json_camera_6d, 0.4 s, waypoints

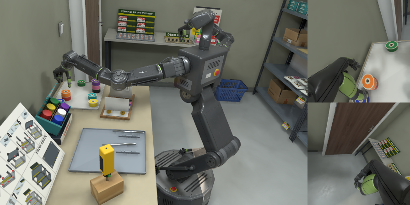R 218 -496 1952, -9 87 49, -70 -40 59, 0, tips 14 38 123, 19 49 125, 7 44 69, -10 41 61, -21 40 55. L -537 -118 1474, -9 86 51, 79 38 -49, 73, tips 15 -3 124, 24 -91 126, 6 -91 125, -10 -41 65, -22 -40 58. Base. Camera 1652, 9 -86 -50
{"right": {"position": [0.218, -0.496, 1.952], "rotation": [-0.706, 0.294, -0.644, -0.703, -0.403, 0.587], "gripper": 0.000, "thumb": [0.014, 0.038, 0.123], "index": [0.019, 0.049, 0.125], "middle": [0.007, 0.044, 0.069], "ring": [-0.010, 0.041, 0.061], "little": [-0.021, 0.040, 0.055]}, "left": {"position": [-0.537, -0.118, 1.474], "rotation": [0.612, -0.355, 0.706, 0.785, 0.376, -0.492], "gripper": 0.073, "thumb": [0.015, -0.003, 0.124], "index": [0.024, -0.091, 0.126], "middle": [0.006, -0.091, 0.125], "ring": [-0.010, -0.041, 0.065], "little": [-0.022, -0.040, 0.058]}, "base": [0.000, 0.000, 0.000]}

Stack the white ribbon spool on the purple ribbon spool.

{"right": {"position": [0.218, -0.496, 1.953], "rotation": [-0.706, 0.293, -0.645, -0.703, -0.402, 0.587], "gripper": 0.000, "thumb": [0.015, 0.042, 0.122], "index": [0.018, 0.051, 0.125], "middle": [0.007, 0.044, 0.068], "ring": [-0.010, 0.041, 0.062], "little": [-0.021, 0.040, 0.055]}, "left": {"position": [-0.523, -0.141, 1.465], "rotation": [0.822, -0.222, 0.524, 0.562, 0.467, -0.683], "gripper": 0.073, "thumb": [0.015, -0.002, 0.124], "index": [0.024, -0.092, 0.125], "middle": [0.006, -0.091, 0.125], "ring": [-0.010, -0.040, 0.066], "little": [-0.021, -0.040, 0.060]}, "base": [0.000, 0.000, 0.000]}
